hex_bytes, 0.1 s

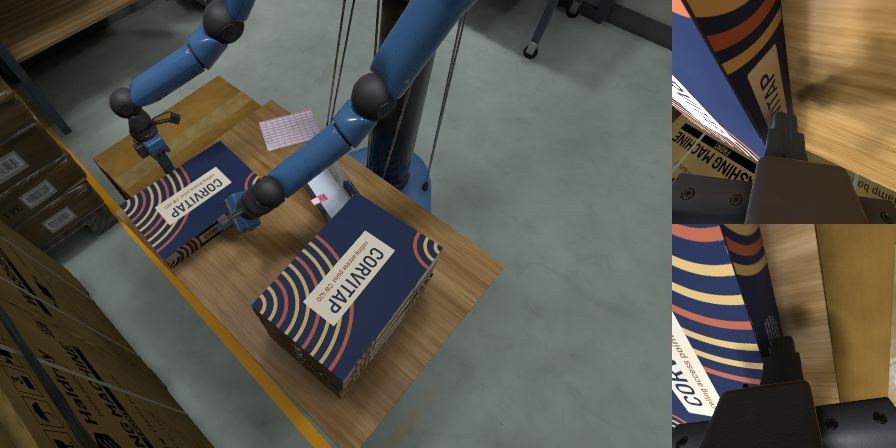R -494 981 755, 20 96 -21, -65 28 70, 0. L -313 985 565, -67 74 1, 42 39 -82, 0. Base. Camera 1694, -1 86 50, 100 1 0

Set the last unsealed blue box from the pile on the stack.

7FE7D7810800800800FFF8037DD81E800800800FFF800800800
